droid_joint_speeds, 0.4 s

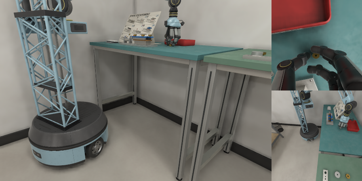R joints 52 49 -10 81 10 50 63, 473 -669 876, 0 0 -100, -62 -78 0, 38, tips 0 -32 176, 30 -9 161, 0 29 178, -30 -17 149. Torso joints 480. Base. Camera -734 -1065 951, 81 47 -35, 50 -86 1

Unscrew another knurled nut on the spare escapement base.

[0.00, -0.02, 0.00, 0.00, 0.00, 0.02, 0.00, 0.77, 0.000, 0.004, 0.000, 0.000, 0.000, 0.000, 0.000, 0.000, 0.000, 0.000, 0.000, 0.000, 0.000, 0.000, 0.000, 0.000]
